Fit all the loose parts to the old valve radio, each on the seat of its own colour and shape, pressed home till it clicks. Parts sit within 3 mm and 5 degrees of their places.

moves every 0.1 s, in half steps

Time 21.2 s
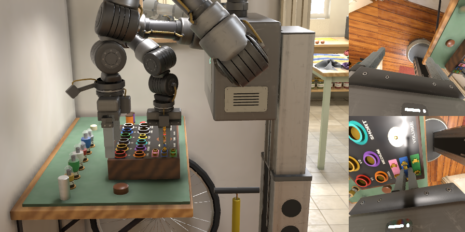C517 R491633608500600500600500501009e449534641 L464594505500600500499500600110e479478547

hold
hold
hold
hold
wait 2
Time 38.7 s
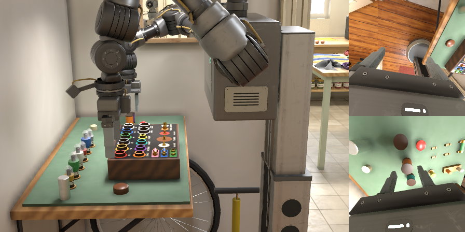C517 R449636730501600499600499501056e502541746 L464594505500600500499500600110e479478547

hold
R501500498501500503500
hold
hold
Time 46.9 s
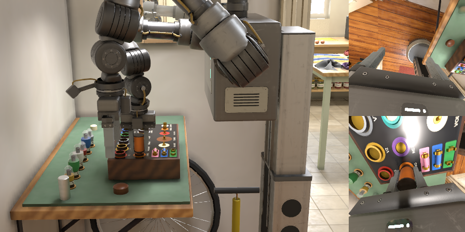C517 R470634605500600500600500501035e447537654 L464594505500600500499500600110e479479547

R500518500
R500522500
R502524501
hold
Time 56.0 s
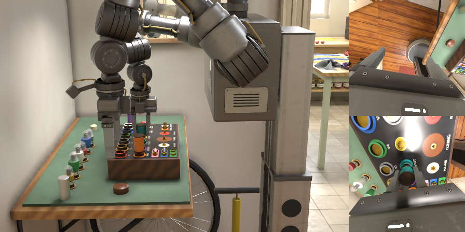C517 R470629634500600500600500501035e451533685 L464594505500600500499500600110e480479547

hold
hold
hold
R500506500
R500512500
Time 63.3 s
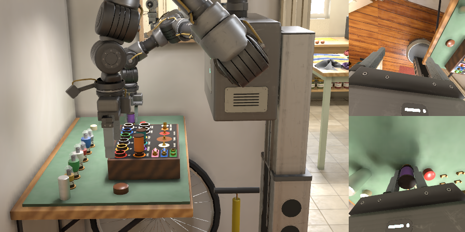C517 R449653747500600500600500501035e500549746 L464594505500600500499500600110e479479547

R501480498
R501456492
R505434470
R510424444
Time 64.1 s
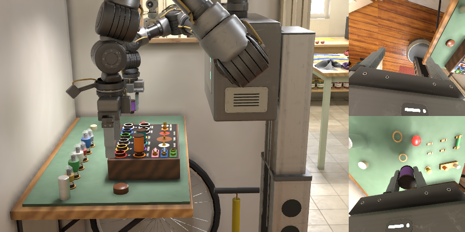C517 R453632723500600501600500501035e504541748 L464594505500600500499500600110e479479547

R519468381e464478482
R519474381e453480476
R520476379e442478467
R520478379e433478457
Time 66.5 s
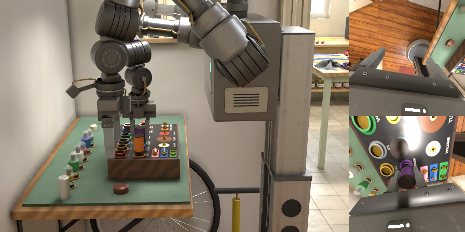C517 R470629619500600500600500501035e448534669 L464594505500600500499500600110e480479547

hold
hold
hold
R500500500
R499506502
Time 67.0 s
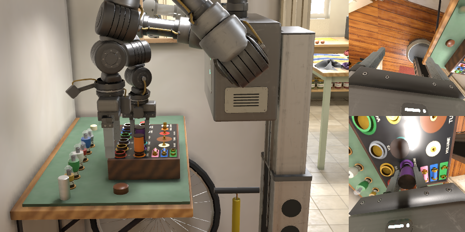C517 R470629619500600500600500501035e448534669 L464594505500600500499500600110e480479547

R499512502
R499514502
R499514502
R500514500
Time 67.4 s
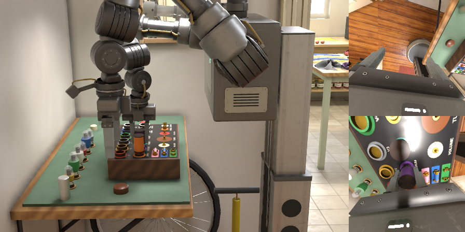C517 R470632620500600500600500501035e448536669 L464594505500600500499500600110e480479547

R500514500
R500514500
R499514502
R499518502
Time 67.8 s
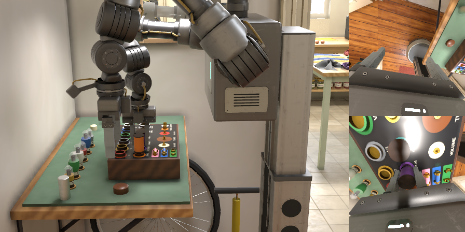C517 R470633620500600500600500501035e447538669 L464594505500600500499500600110e479479547

R499522502
R499524502
R499524502
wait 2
R497500501
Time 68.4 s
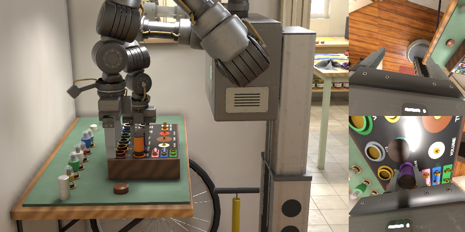C517 R470634620500600500600500501035e447538669 L464594505500600500499500600110e479479547

R499498502500500500513
hold
hold
hold
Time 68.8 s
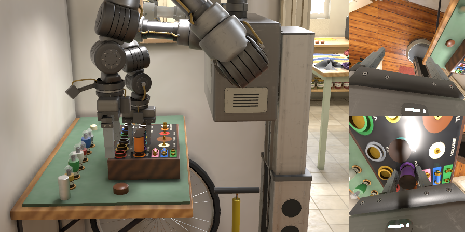C517 R470634620500600500600500501048e447538669 L464594505500600500499500600110e480479547

hold
hold
hold
hold
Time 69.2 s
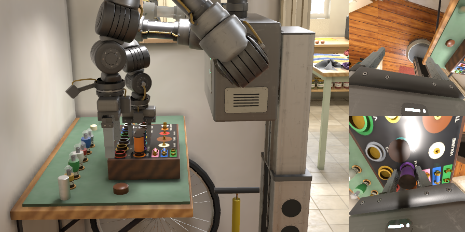C517 R470634620500600500600500501048e447538669 L464594505500600500499500600110e480479547

hold
R502502501
hold
hold
hold
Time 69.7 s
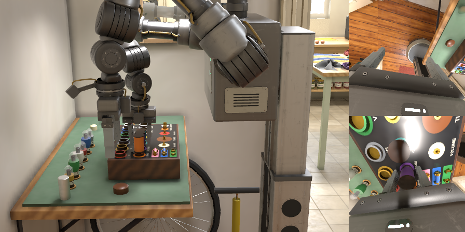C517 R470634620500600500600500501048e447538669 L464594505500600500499500600110e480479547

R500480500
R500458500
R499432502
R495420502500500500504
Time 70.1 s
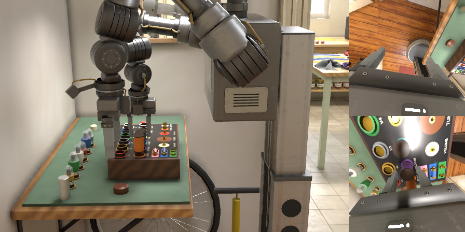C517 R470624620500600500600500501048e448532670 L464594505500600500499500600110e480479547

R475426510
R452446518
R422472530e516478555
R402496538e512496554
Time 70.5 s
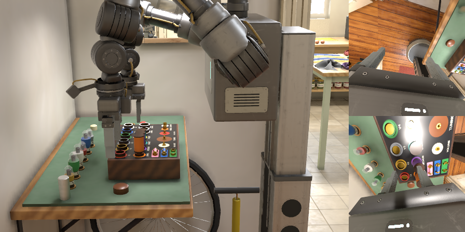C517 R458614624500600500600500501052e452522679 L464594505500600500499500600110e480479547

R392514543
R393524541
R393530541
R395534539
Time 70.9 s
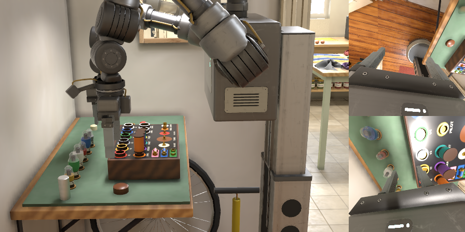C517 R437619633501600500600499501052e453526686 L464594505500600500499500600110e479479547

R395540541
R400548539
R415554532
R438556523
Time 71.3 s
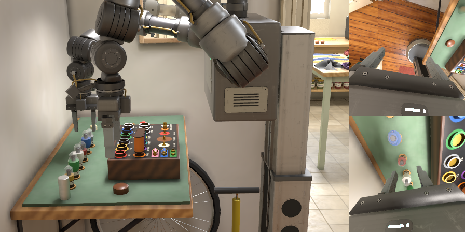C517 R418629640501600500600499501052e451533685 L464594505500600500499500600110e480479547

R466546511
R489534502
R500518500
hold
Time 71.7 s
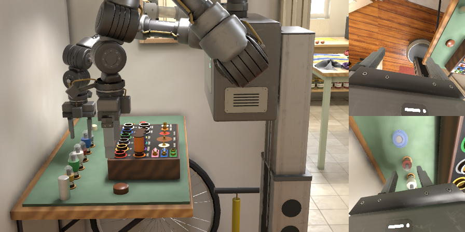C517 R415634641500600500600500501052e450538684 L464594505500600500499500600110e479479547

R500502500
hold
hold
hold
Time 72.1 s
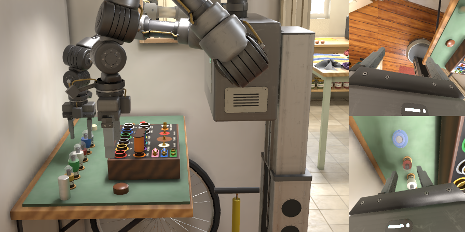C517 R415635641500600500600500501052e450538684 L464594505500600500499500600110e479479547

R501518498
R501540496
R501558496
R501560498
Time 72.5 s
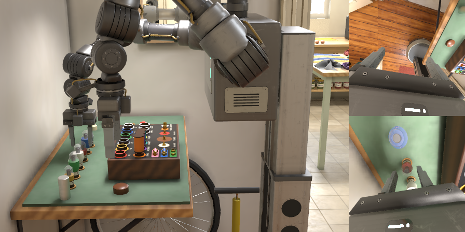C517 R415643640500600500600500501052e449543682 L464594505500600500499500600110e479479547

R502548501
R500530500
R500512500
hold
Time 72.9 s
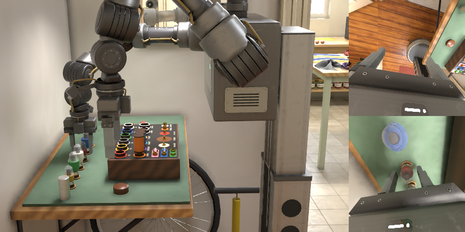C517 R415649640500600500600500501052e449548681 L464594505500600500499500600110e479479547

hold
R500500500500500500469
hold
hold
hold
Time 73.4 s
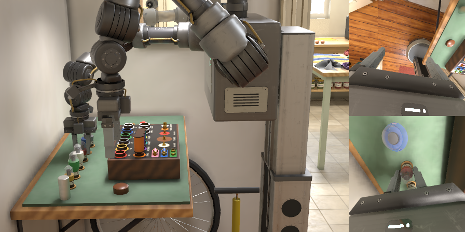C517 R415649640500600500600500501031e449548681 L464594505500600500499500600110e479479547

hold
hold
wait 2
R500482500e499482502
R503462497e501466503
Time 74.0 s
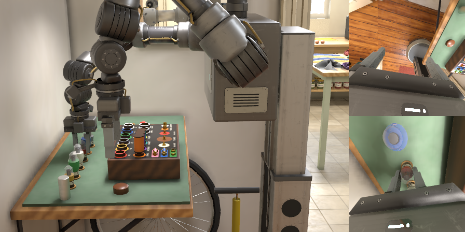C517 R415647640500600500600500501031e449547681 L464594505500600500499500600110e480479547

R519440484
R536430467
R553430450
R566434439
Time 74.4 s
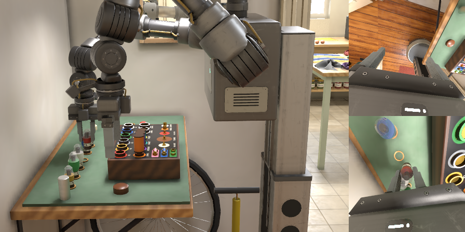C517 R423633633499600500600501501031e449538682 L464594505500600500499500600110e479479547

R572442433
R575448432
R576454430
R578458429e498468448
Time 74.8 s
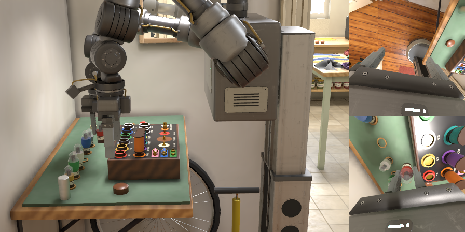C517 R438623619499600500600501501031e449531675 L464594505500600500499500600110e479479547

R576466428e502454439
R575476432e503458435
R562498444
R545518459
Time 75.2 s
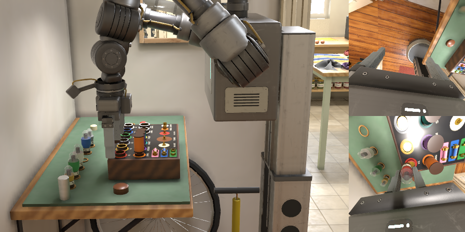C517 R452620606500600501600500501031e449524663 L464594505500600500499500600110e479479547

R523528479
R507524492
R500516500
hold
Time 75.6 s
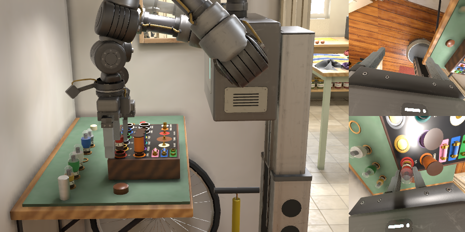C517 R454624605500600500600500501031e448528659 L463594505500600500499500600110e479479547

hold
hold
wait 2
R500502500
R502508501
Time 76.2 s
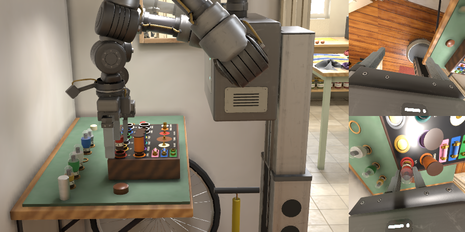C517 R454624605500600500600500501031e448528659 L464594505500600500499500600110e479479547

R503514499
R501514498
R500514500
R500514500
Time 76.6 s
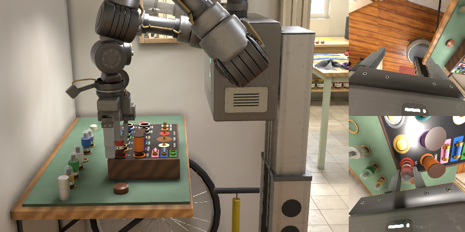C517 R454627605500600500600500501031e448531658 L464594505500600500499500600110e479479547

R500514500
R500514500
R502514501
R502518501
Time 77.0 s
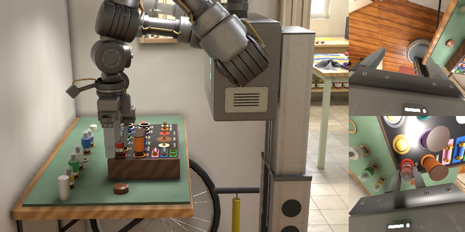C517 R454629605500600500600500501031e448532658 L464594505500600500499500600110e479479547

R500520500
R500524500
hold
hold
R498502499
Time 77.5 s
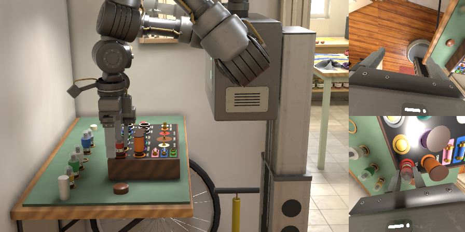C517 R454629605499600500600501501031e448533658 L464594505500600500499500600110e479479547

R500502500499500497513
hold
hold
hold
